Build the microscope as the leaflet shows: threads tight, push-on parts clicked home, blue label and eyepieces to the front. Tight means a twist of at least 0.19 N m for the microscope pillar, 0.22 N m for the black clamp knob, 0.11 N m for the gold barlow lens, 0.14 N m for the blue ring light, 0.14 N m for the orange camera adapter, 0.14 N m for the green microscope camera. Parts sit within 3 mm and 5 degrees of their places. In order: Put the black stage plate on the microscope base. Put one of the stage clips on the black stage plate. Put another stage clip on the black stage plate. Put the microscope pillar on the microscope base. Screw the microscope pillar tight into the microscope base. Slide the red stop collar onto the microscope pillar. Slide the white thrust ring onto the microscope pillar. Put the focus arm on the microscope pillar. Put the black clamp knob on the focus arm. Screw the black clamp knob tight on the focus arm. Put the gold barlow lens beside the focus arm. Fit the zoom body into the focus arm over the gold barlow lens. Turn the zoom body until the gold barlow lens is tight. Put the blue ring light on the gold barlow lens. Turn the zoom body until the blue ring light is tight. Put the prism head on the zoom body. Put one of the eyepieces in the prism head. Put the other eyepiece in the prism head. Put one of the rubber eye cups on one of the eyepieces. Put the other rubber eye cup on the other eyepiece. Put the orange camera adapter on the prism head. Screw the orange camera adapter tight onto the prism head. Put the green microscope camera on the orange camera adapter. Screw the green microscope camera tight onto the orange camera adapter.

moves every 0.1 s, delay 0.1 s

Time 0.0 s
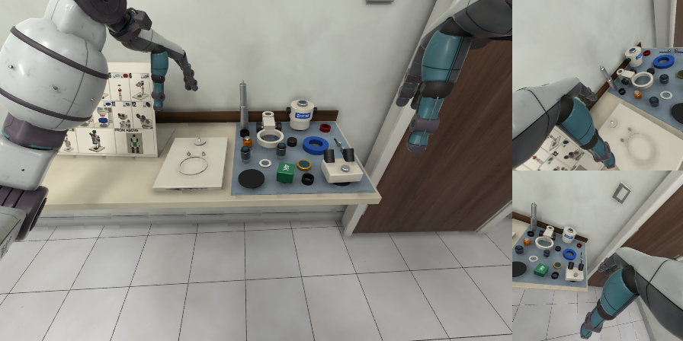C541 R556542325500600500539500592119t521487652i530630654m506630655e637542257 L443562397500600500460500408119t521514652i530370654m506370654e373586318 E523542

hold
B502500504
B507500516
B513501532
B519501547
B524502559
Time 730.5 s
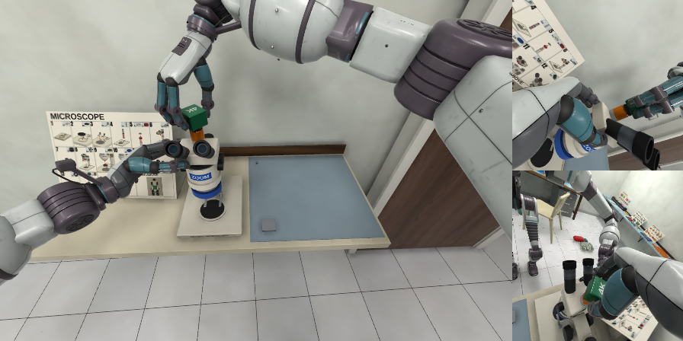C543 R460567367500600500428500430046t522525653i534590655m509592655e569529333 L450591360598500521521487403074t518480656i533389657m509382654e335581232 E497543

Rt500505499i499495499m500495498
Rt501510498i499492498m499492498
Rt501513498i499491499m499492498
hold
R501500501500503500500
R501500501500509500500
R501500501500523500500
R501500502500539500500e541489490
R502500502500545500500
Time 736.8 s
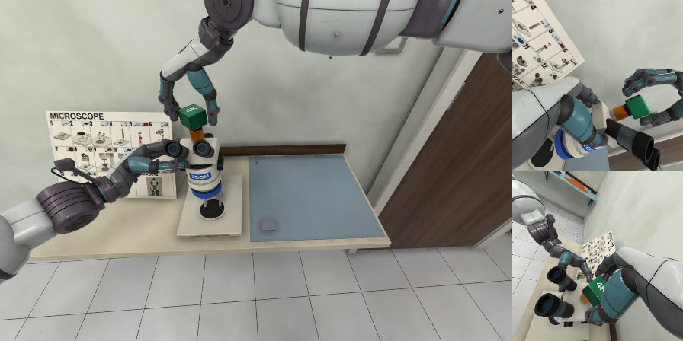C542 R460567367500600502403500525077t521509653i533607655m509607654e592515325 L449591360598500521521487403074t518480656i533389657m509382654e335581232 E497543

R499500500499460500500e474527513
R499501500499457499500
R499501500499454499500
R499503499498455499500e452515512
R499501500498470499500
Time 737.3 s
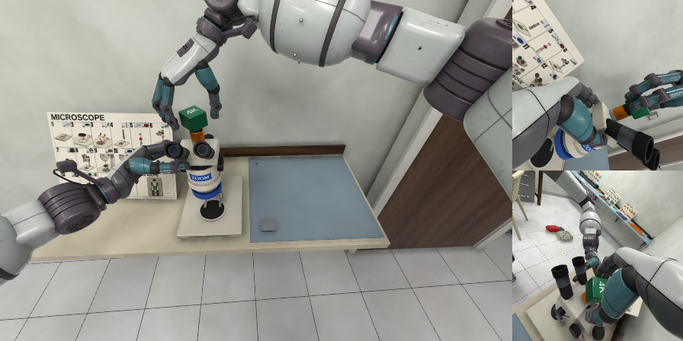C542 R460568367499600502413500451077t521509653i533607655m509607654e577531332 L449592360598500521521487403074t518480656i533389657m509382654e335581232 E497543

hold
R500499499500498499500
hold
hold
hold
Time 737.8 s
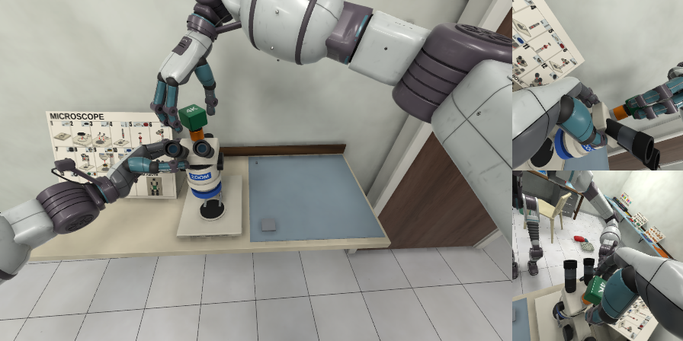C542 R460567367499600501429500429077t521509653i533607655m509607654e569531333 L449591360598500521521487403074t518480656i533389657m509382654e335581232 E497543

R500501501
Rt500503500i500499500m500498500
Rt500506500i500496500m500495500
Rt500506500
Rt500505500i500496500m500495500
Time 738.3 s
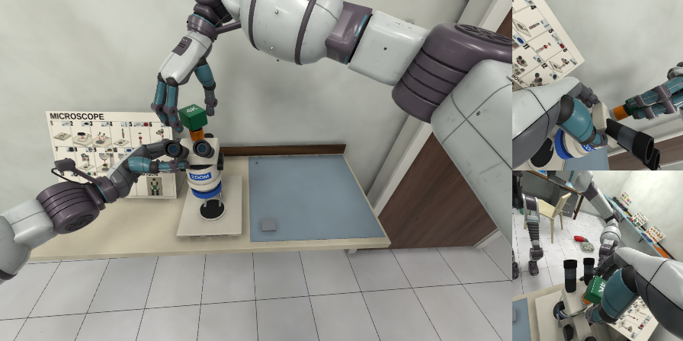C543 R460567367500600500429500429070t521513653i533604655m509604654e569531333 L449591360598500521521487403074t518480656i533389657m509382654e335581232 E497543

Rt500504500i500495500m500495500
Rt500504500m500495500
Rt500503500i500495500m500495500
Rt500503500i500495500m500495500
Rt500504500i500495500m500495500
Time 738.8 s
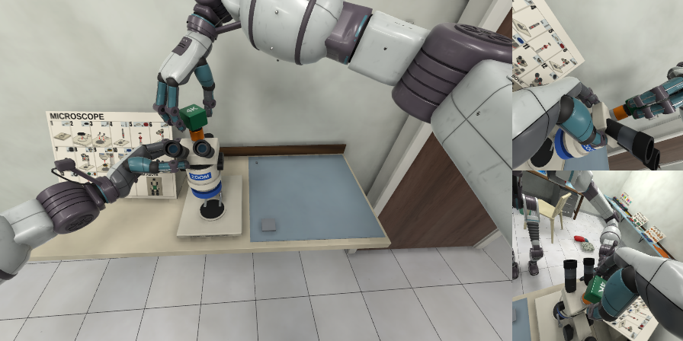C543 R460567367500600500429500429057t521519653i533597655m509596654e569531333 L449591360598500521521487403074t518480656i533389657m509382654e335581232 E497543

Ri500495500m500495500
Rt500504500i500495500m500495500
Rt500504500i500494500m501500500
Rt500504500i500494500m500501500
Rt500504500i501500500
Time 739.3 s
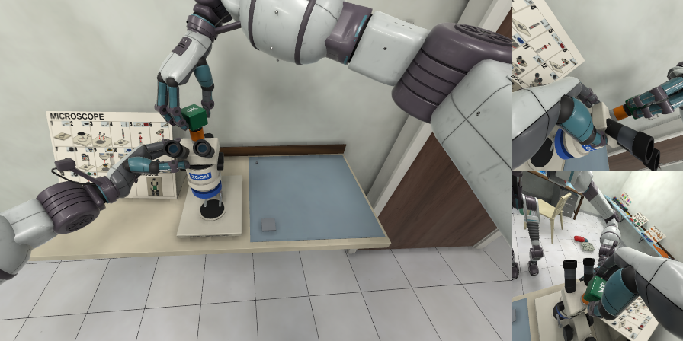C542 R460567367500600500429500429046t522525653i533590655m509592655e569531333 L450591360598500521521487403074t518480656i533389657m509382654e335581232 E497543

Rt500502499i500497499m500497499
Rt500507499i500494499m500495499
Rt501511498i499491498m500492498
Rt501513498
R501500501500501500500t501513498i499491498m500493498
R501500501500506500500
R501500501500513500500e513496498
R501500501500529500500
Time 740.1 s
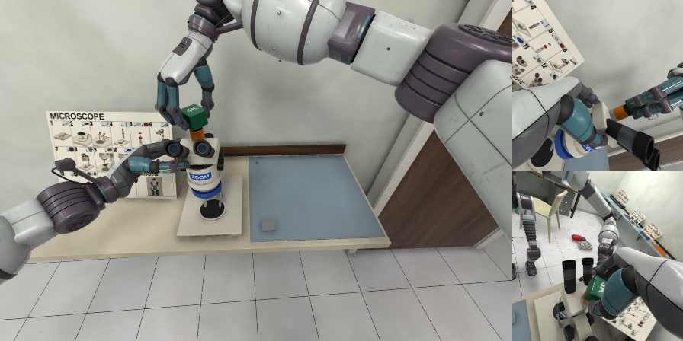C543 R460567367500600500425500434043t521526653i534589655m510591654e570531333 L450591360598500521521487403074t518480656i533389657m509382654e335581232 E497543

R501500501500543500500e543485489
R502500501500546501500
R501500502500543501500e536474486 Le501505499
R501500502501540502500
R501500501501538501500
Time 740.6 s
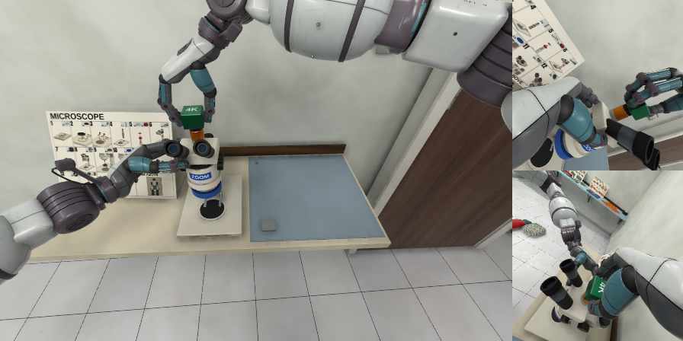C542 R460567367501600499400501501043t522526653i534589654m510591654e587522328 L450591360598500521521487403074t518480656i533389657m509382654e335581232 E497543

R501500501501536501500e511463487
R501500501501535501500
R501499501501535501500
R501500501501536501500e493481496
R501500501501538500500e489494502
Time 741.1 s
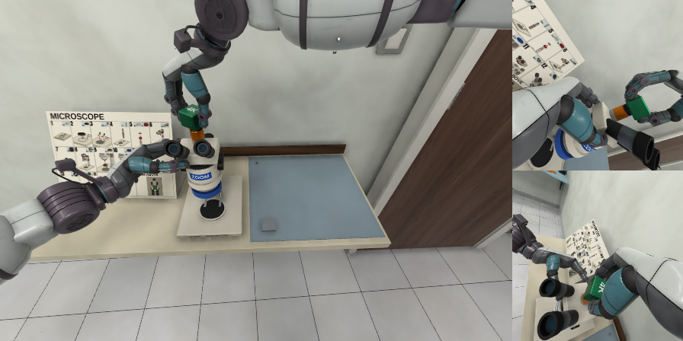C542 R460568367500600499422501563043t522526653i534589654m510590654e592504322 L450591360598500521521487403074t518480656i533389657m509382654e335581232 E497543

R501500501501541500500
R500500501501543500500
R499499500501547499500
R499500500501550499500e451478503
R500500500501550499500e446480502
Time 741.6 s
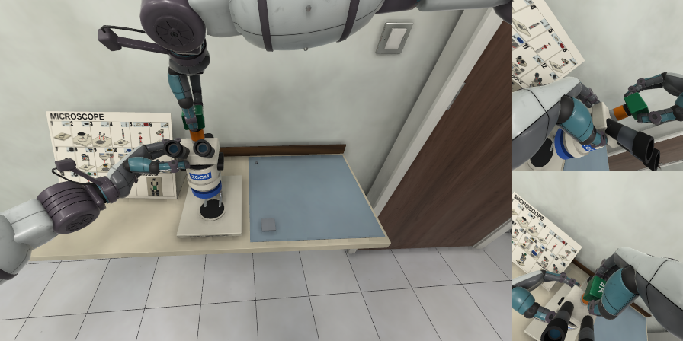C542 R460568367499600499492501600043t522526653i534589654m510590654e579497323 L450591360598500521521487403074t518480656i533389657m509382654e335581232 E497543

R500499500501550499500e444486502
R500499500500550498500
R499499500500542498500e453497501
R499499500500524498500t502514497m499494499
hold
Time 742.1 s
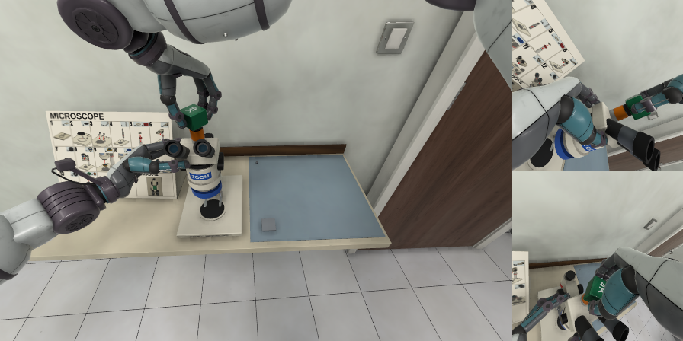C543 R460567367499600500569501572043t521526653i534589654m510590654e554492324 L450591360598500521521487403074t518480656i533389657m509382654e335581232 E497543

hold
hold
hold
hold
hold
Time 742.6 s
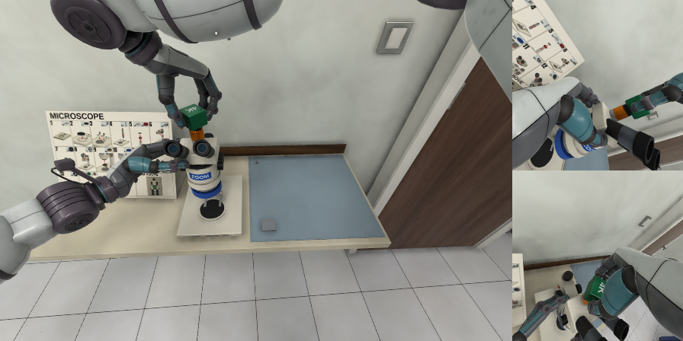C543 R460567367500600500571500570043t523526653i534589654m509590655e550492324 L450591360598500521521487403074t518480656i533389657m509382654e335581232 E497543

hold
R500498499
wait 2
Rt500512498i499493499m500495499
Rt500505499i500497499m500498499
Rt500499500i500500499m499500500
Ri500501500m500501500
R500499500t500499500
Rt500499500i500501500m500501500
Rt500498500i500502500m500502500
Rt500494500i500506500m500506500
Rt499492500i500509500m500508500
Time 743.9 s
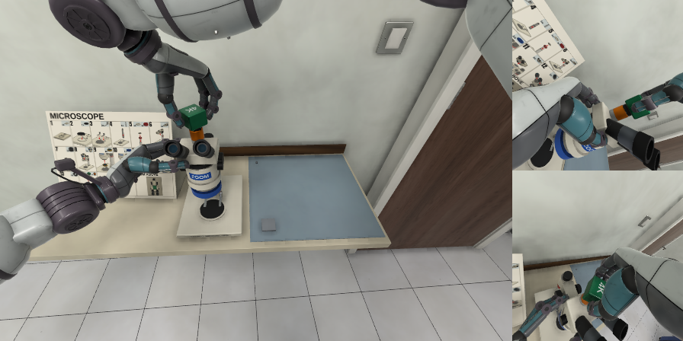C543 R460567367500600500571500570048t523523653i534592654m509593655e550491324 L449591360598500521521487403074t518480656i533389657m509382654e335581232 E497543

Rt499490500i500510500m500510500
Rt499490500i500510500m500509499
hold
Rm500503500
Rt500499500
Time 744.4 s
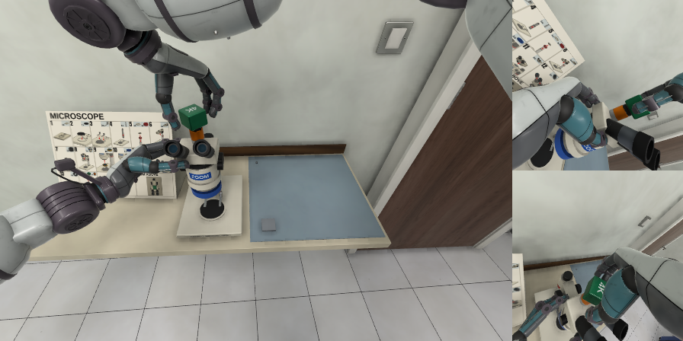C543 R460567367500600500571500570075t521510653i534606655m509606654e550492324 L450591360598500521521487403074t518480656i533389657m509382654e335581232 E497543

hold
R500500501500494500500
R500500501500486500500
R501500501500472500500e528498498
R501500501500458500500
R501500501500451500500e553508498
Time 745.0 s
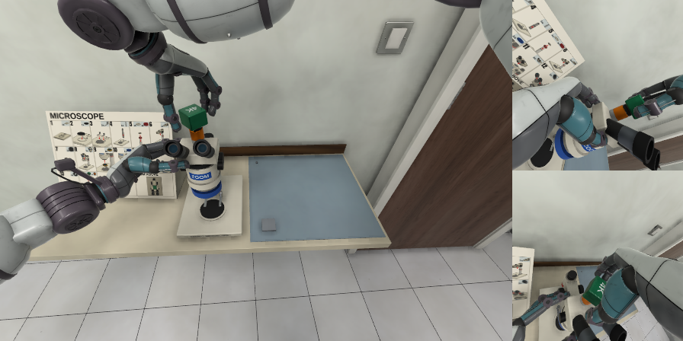C543 R460567367501600500553500585077t521509653i534607655m509607655e557491324 L450591360598500521521487403074t518480656i533389657m509382654e335581232 E497543

R501501501500450501500e555512497
R501500501499451501500
R501500500499452501500e550523497
R501501501499455502500e540517495
R501500501499458502500
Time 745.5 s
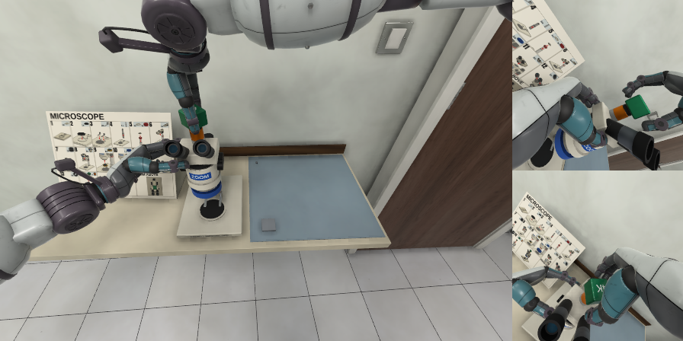C543 R460567367502600500466501594077t521509653i534607655m509607655e582498323 L449591360598500521521487403074t518480656i533389657m509382654e335581232 E497543

R500500501499461502500e525524500
R500501502499463502500
R500501502499464501500
R500501501499464501500e502532508
R500501501499464501500
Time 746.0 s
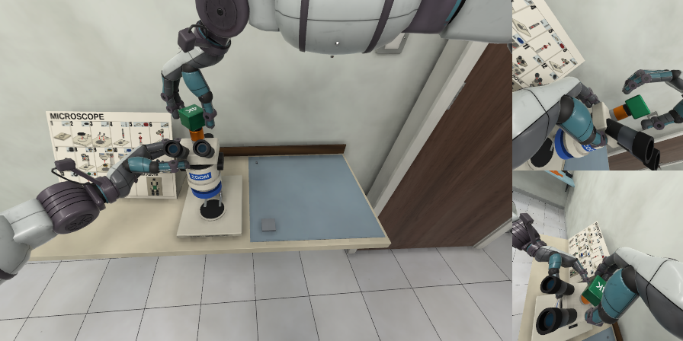C543 R460567367501600501412501547077t521509653i534607655m509607655e593510323 L449591360598500521521487403074t518480656i533389657m509382654e335581232 E497543

R500501501499464501500
R500501501498462500500e481531512
R499501500498459499500
R499501500499456499500e461521514
R499501500499453499500
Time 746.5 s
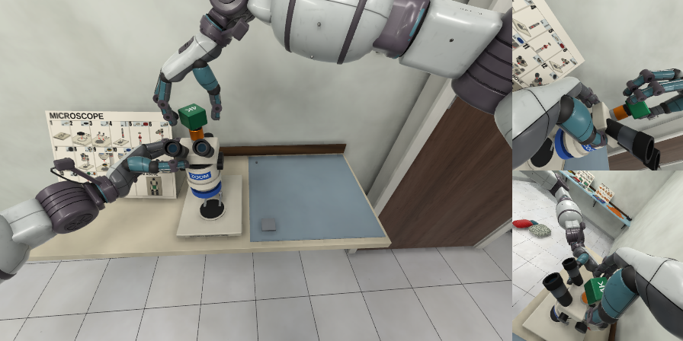C543 R460566367500600501402500479077t521509653i534607655m509607655e585526329 L449590360598500521521487403074t518480656i533389657m509382654e335580232 E497543

R499500500499458499500e455510510
R499501500498475499500
R499500500499491499500
hold
hold
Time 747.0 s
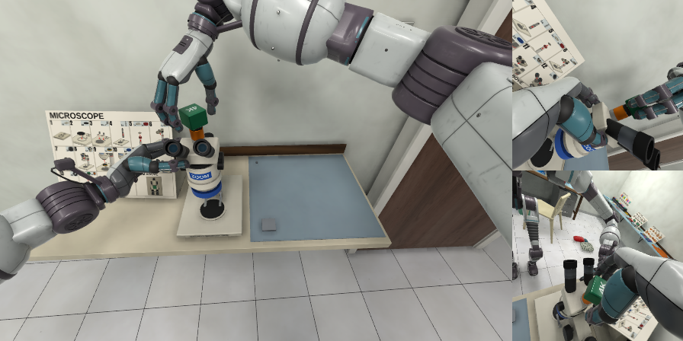C543 R460567367499600500429500429077t521509653i534607655m509607655e569532333 L450590360598500521521487403074t518480656i533389657m509382654e335581232 E497543

hold
hold
hold
hold
R500501500
hold
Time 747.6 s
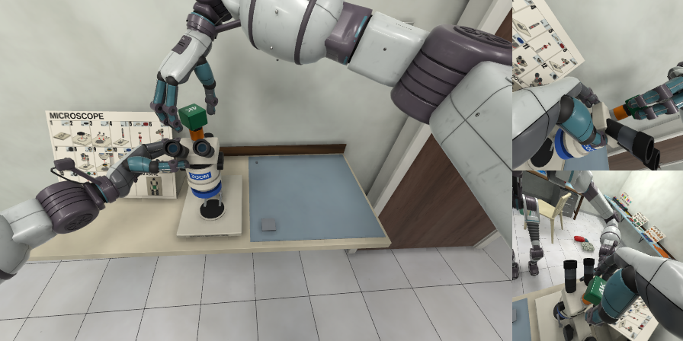C543 R460567367500600500429500429077t521509653i534607655m509607655e569531333 L449590360598500521521487403074t518480656i533389657m509382654e335581232 E497543

R500501501
hold
hold
Rt500503500i500497500m500497500
Rt500506500i500495500m500495500
Ri500495500m500495500
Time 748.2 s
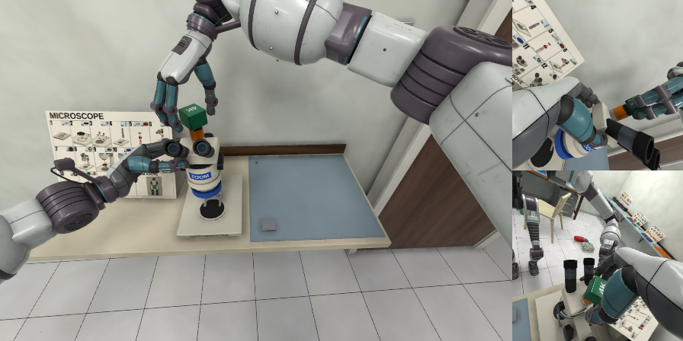C543 R460567367500600500429500429074t521511653i534605655m509605655e569532333 L450590360598500521521487403074t518480656i533389657m509382654e335580232 E497543

Rt500505500i500495500m500495500
Rt500504500i500495500m500495500
Rt500504500i500495500m500495500
Rt500504500i500495500m500495500
Rt500504500i500495500m500495500
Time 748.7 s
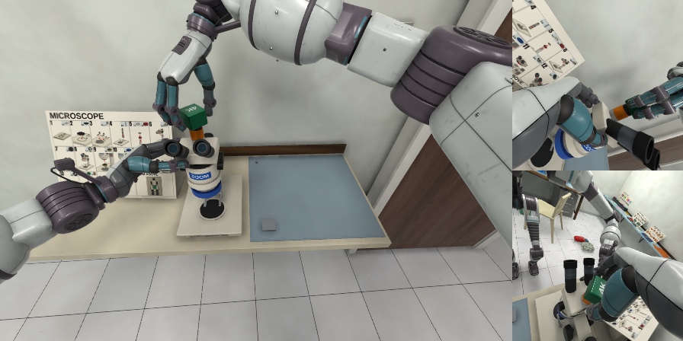C543 R460567367500600500429500429059t521518653i534597655m509597655e569532333 L450590360598500521521487403074t518480656i533389657m509382654e335581232 E497543

Rt500504500i500495500m500495500
Rt500504500i500495500m500495500
Rt500504500i500495500m500495500
Rt500504500i499500500m500500499
Rt500504500i500501500
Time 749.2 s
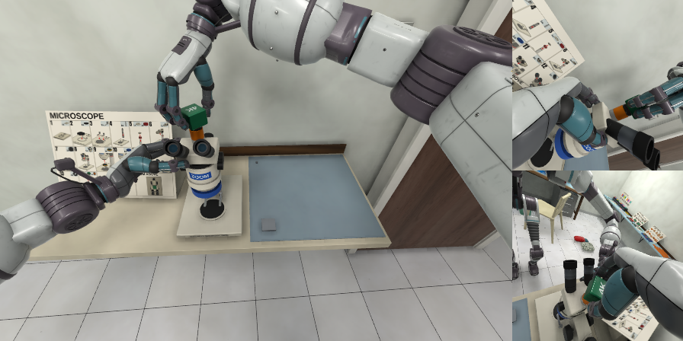C542 R460567367500600500429500429046t522524653i534590655m509591655e569532333 L450590360598500521521487403074t518480656i533389657m509382654e335581232 E497543

Rt499500500i500499500m500498500
Rt500504499i500495499m500494499
Rt501509499i499492499m500492499
R500501501500501500500t501513498i499491499m500492498
R501500501500507500500i499493499
R501501501500517500500t501513498i499492499m499492498e520495496
R501501501500532500500
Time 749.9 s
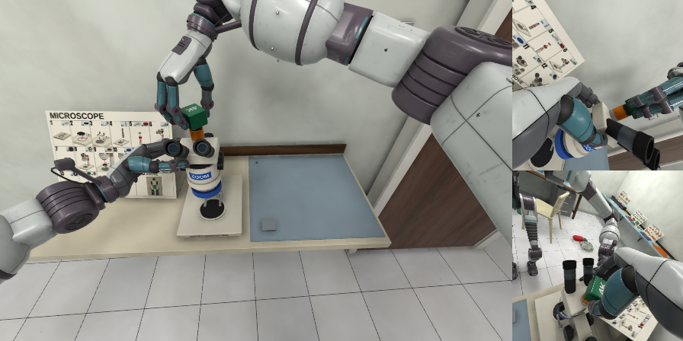C543 R460567367500600500426500432043t521526653i534589655m509590655e570532333 L450590360598500521521487403074t518480656i533389657m509382654e335581232 E497543

R501501501500544500500e545486488
R502501501500546501500
R502501502500544501500e536474486
R501501502501541501500
R501501501501537501500e520466486
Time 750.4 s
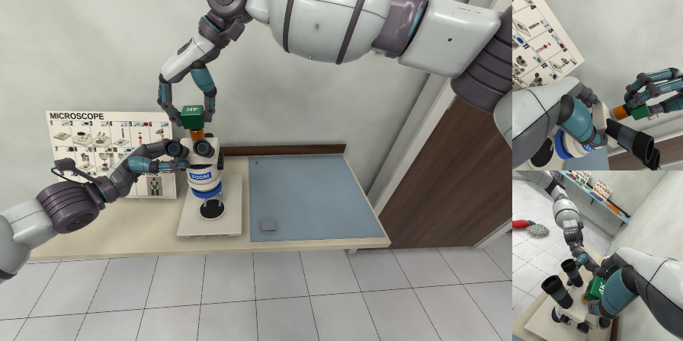C542 R460567367501600499400501498043t522526653i534589655m509590655e588523328 L450591360598500521521487403074t518480656i533389657m509382654e335581232 E497543

R502501500501536501500
R501500501501536501500
R501500501501535500500
R501501501501535500500e491477496
R501501501501538500500
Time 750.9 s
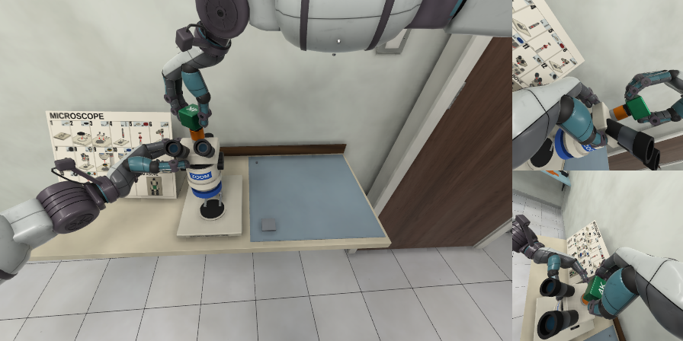C543 R460567367500600499421500561043t522526653i534589655m509590655e592505322 L450591360598500521521487403074t518480656i533389657m509382654e335581232 E497543

R501500501501540500500
R501500500501543499500e467474500
R500500500501547499500
R500500500501550499500e449478502
R500500499500551499500t499513497e444480501
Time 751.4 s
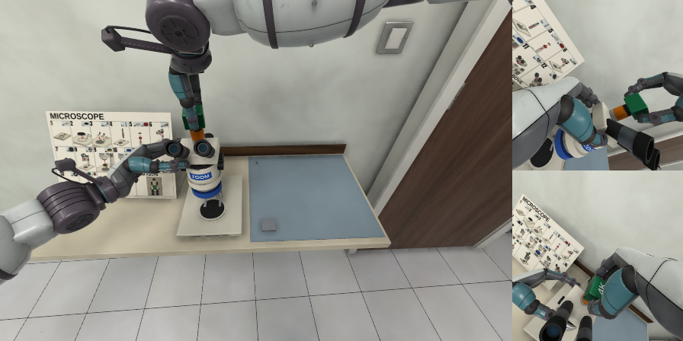C542 R460567367499600499486500599043t522526653i534589655m509589655e578494322 L450591360598500521521487403074t518480656i533389657m509382654e335581232 E497543

R500500499500550499500
R500500499500550498500e445495502
R500500499500539498500
R499500499500519498500
hold
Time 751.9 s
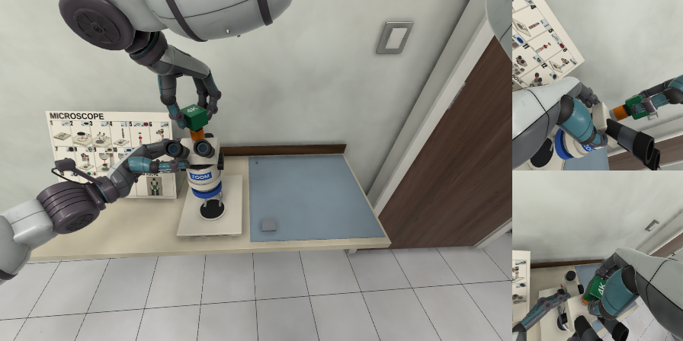C543 R460567367499600501568500573043t522526653i534589655m509589654e552489323 L450591360598500521521487403074t518480656i533390657m509382654e335581232 E497543

R501500499499501499500
hold
hold
hold
Rt499507499i500496499m500497499
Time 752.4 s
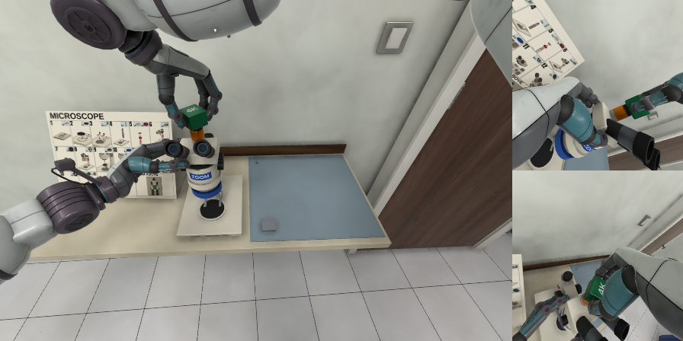C543 R460567367500600500572500570045t522524653i534590655m509590655e550490323 L450591360598500521521487403074t518480656i533390657m509382654e335581232 E497543

Rt500499500i500499500m500499500
Ri500501500m500501500
R500500499
Rt499500500i500501500m500501500
Rt500499500i500501500m500501500
Rt500495500i500505500m500505500
Rt500492500i499510499m500509499
Rt500490500i500511499m500510499
Rt499489500i500510500m500510500
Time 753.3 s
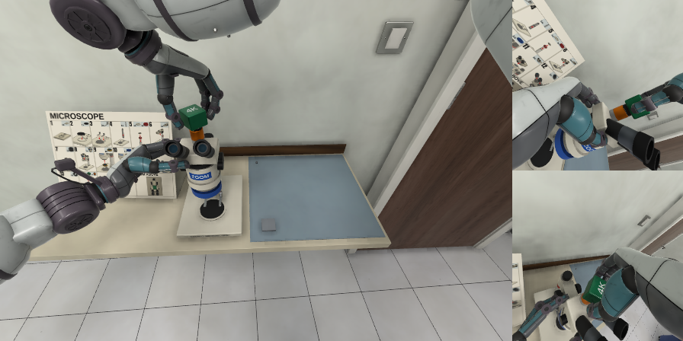C543 R460567366500600500572500570060t522518653i533598655m509598654e550490323 L450591360598500521521487403074t518480656i533389657m509382654e335581232 E497543

Ri500507500m500507500
Rt500496500
Ri500501500
hold
R500500501500495500500
R500500501500488500500
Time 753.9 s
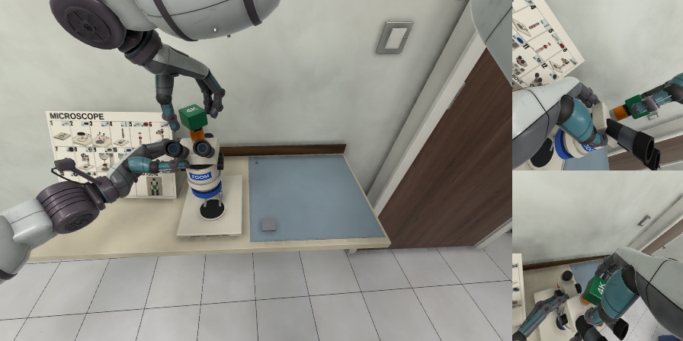C543 R460567367500600500571500570077t522509653i534607655m509607654e550490323 L450591360598500521521487403074t518480656i533389657m509382654e335581232 E497543

R500500501500476500500e523497498
R500500501500462500500
R501500501500453500500e550503497
R502500501500451501500
R501500501500451501500e555516497
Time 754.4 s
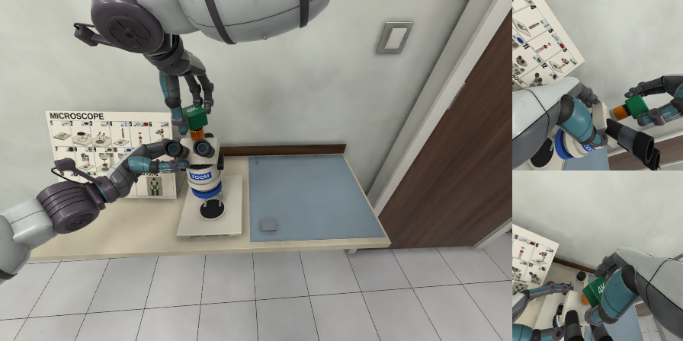C543 R460567367501600500516500599077t522509653i534607655m509607654e564490323 L450591360598500521521487403074t518480656i533389657m509382654e335581232 E497543

R501501501499451501500
R500501501499454501500e543518496
R501501501499458502500e533515496
R500500501499461502500
R500501501499464502500e519527503
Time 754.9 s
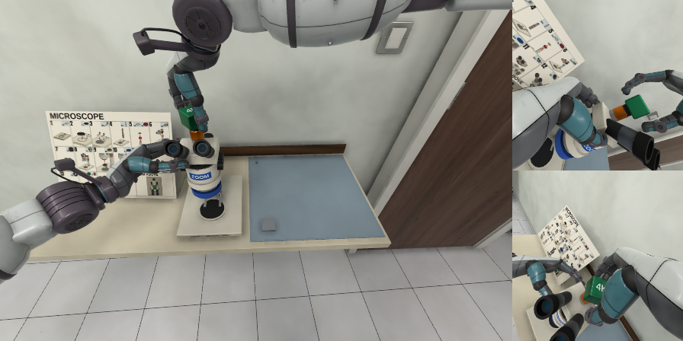C542 R460567367502600500437501578077t522509653i534607655m509607654e587498321 L450591360598500521521487403074t518480656i533389657m509382654e335581232 E497543

R500501502499465501500
R500501501499465501500
R500501501499465501500e501533509
R500501501499465501500
R500501500498464500500
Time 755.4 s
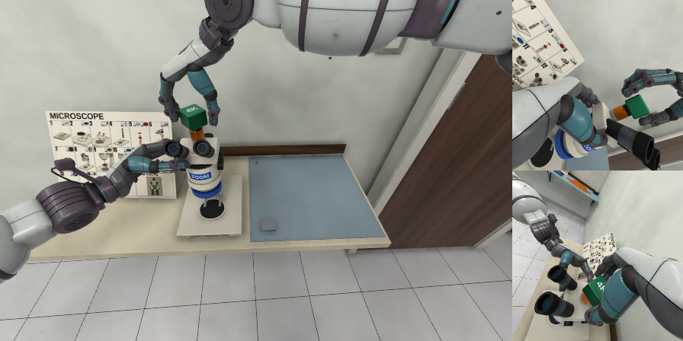C543 R460567367500600501403500523077t522509653i534607655m509607654e593513324 L449591360598500521521487403074t518480656i533389657m509382654e335581232 E497543

R499502500498460500500e476533514
R499501501499457500500
R499501500499455499500e458520514
R499502500499453499500
R498500500499465499500
